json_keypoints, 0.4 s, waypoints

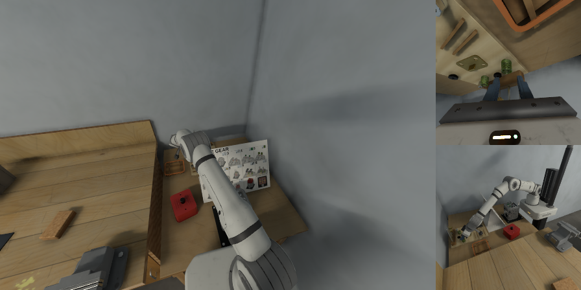R 842 166 76, 54 -30 -79, 48 88 0, 38. Base. Camera 7 132 785, 75 -16 -64, -21 -98 0
{"arm": {"points": [777.1, 201.7, 170.0, 828.0, 140.7, 75.6, 855.9, 191.3, 75.6]}, "base": [0.0, 0.0, 0.000]}

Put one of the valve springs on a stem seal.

{"arm": {"points": [779.7, 197.7, 137.2, 831.4, 136.2, 43.5, 859.5, 186.8, 43.7]}}
